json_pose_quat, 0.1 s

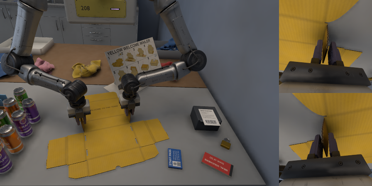R 285 -119 55, 0 0 -100, -19 98 0, 18. L 242 113 55, 0 0 -100, -19 98 0, 18. Base. Camera 907 42 664, -80 14 -59, 14 99 6
{"right": {"position": [0.285, -0.119, 0.055], "rotation": [0.001, -0.093, 0.996, 0.001], "gripper": 0.018}, "left": {"position": [0.242, 0.113, 0.055], "rotation": [0.001, 0.094, -0.996, 0.000], "gripper": 0.018}, "base": [0.000, 0.000, 0.000]}

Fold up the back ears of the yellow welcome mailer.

{"right": {"position": [0.290, -0.121, 0.081], "rotation": [0.002, -0.093, 0.996, -0.002], "gripper": 0.000}, "left": {"position": [0.249, 0.121, 0.082], "rotation": [0.001, 0.098, -0.995, 0.001], "gripper": 0.000}}
